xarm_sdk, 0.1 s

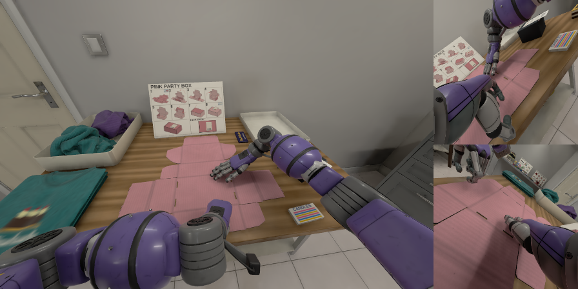R 591 -156 -17, 1 1 -100, 0 100 1, 33, tips 56 104 74, 27 145 95, 5 158 96, -17 147 95. L 386 -55 20, 6 -2 -100, -94 34 -7, 21, tips 16 -21 106, 17 -72 108, 6 -43 75, -10 -40 66. Base. Camera 190 -12 463, 80 -11 -59, -13 -99 0
right.set_servo_cartesian([591.3, -156.3, -16.9, 179.5, 0.7, 179.9])
right.set_gripper_position(293)
right.move_thumb(55.5, 103.6, 74.0)
right.move_index(27.0, 145.1, 94.6)
right.move_middle(5.3, 158.2, 95.5)
right.move_ring(-17.5, 146.6, 95.1)
left.set_servo_cartesian([385.7, -55.0, 19.9, -176.2, 0.1, -109.7])
left.set_gripper_position(190)
left.move_thumb(16.3, -21.3, 106.5)
left.move_index(17.1, -72.0, 107.7)
left.move_middle(6.1, -43.5, 74.6)
left.move_ring(-9.8, -40.2, 66.0)
base.move(0.0, 0.0, 0.0)

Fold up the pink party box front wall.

right.set_servo_cartesian([590.3, -155.9, -30.5, 181.7, 0.2, 180.0])
right.set_gripper_position(171)
right.move_index(26.7, 143.1, 97.1)
right.move_middle(4.4, 154.0, 101.5)
right.move_ring(-17.6, 145.5, 96.6)
left.set_servo_cartesian([386.9, -54.2, 17.9, -176.2, 0.0, -109.7])
left.set_gripper_position(189)
left.move_thumb(16.2, -21.4, 106.5)
left.move_index(16.8, -72.7, 107.7)
left.move_middle(6.1, -44.2, 74.7)
left.move_ring(-9.8, -40.5, 66.2)
base.move(-0.1, 0.0, 0.0)
